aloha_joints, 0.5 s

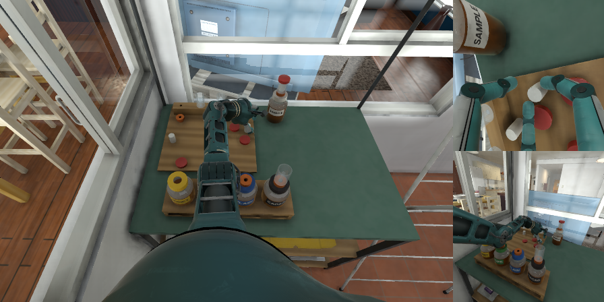R joints 5 44 45 -64 -55 -105, 697 -189 54, 26 -41 -88, -47 74 -48, 40, tips 0 -28 152, 25 14 152, -25 14 152. Torso joints 625. Base. Head -8 55. Camera 101 -10 729, 57 -8 -82, -14 -99 0
[0.082, 0.774, 0.786, -1.124, -0.965, -1.829, 0.27, 0.000, -0.028, 0.152, 0.025, 0.014, 0.152, -0.025, 0.014, 0.152, 0.625, 0.000, 0.000, 0.000, -0.140, 0.961]

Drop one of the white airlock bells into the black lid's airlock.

[0.080, 0.774, 0.781, -1.128, -0.965, -1.822, 0.16, 0.000, -0.022, 0.152, 0.018, 0.011, 0.152, -0.019, 0.011, 0.151, 0.625, 0.000, 0.000, 0.000, -0.137, 0.961]
